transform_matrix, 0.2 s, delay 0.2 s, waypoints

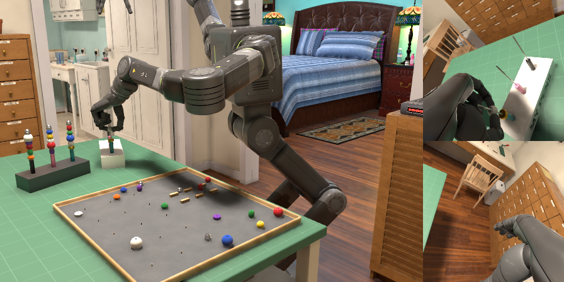R 417 -371 478, 0 0 -100, 100 0 0, 96, tips 15 -12 123, 21 106 124, 4 106 125, -13 107 122, -28 104 102. L 477 112 105, 0 1 -100, -83 56 0, 4, tips 18 -33 106, 18 -60 107, 6 -45 63, -10 -42 56, -22 -42 51. Base. Camera 479 1350 423, -24 -93 -28, -97 26 -1
right matrix: 0.000 1.000 0.003 0.417 1.000 0.000 0.003 -0.371 0.003 0.003 -1.000 0.478; gripper: 0.096; thumb: 0.015 -0.012 0.123; index: 0.021 0.106 0.124; middle: 0.004 0.106 0.125; ring: -0.013 0.107 0.122; little: -0.028 0.104 0.102
left matrix: -0.564 -0.826 0.001 0.477 -0.826 0.564 0.006 0.112 -0.005 0.003 -1.000 0.105; gripper: 0.004; thumb: 0.018 -0.033 0.106; index: 0.018 -0.060 0.107; middle: 0.006 -0.045 0.063; ring: -0.010 -0.042 0.056; little: -0.022 -0.042 0.051
base: 0.000 0.000 0.000

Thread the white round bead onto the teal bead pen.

right matrix: 0.000 1.000 -0.001 0.417 1.000 0.000 0.002 -0.370 0.002 -0.001 -1.000 0.479
left matrix: -0.575 -0.818 0.003 0.477 -0.818 0.575 0.005 0.112 -0.006 0.001 -1.000 0.083; gripper: 0.001; thumb: 0.018 -0.035 0.104; index: 0.019 -0.057 0.106; little: -0.021 -0.041 0.051
base: 0.000 0.000 -0.001
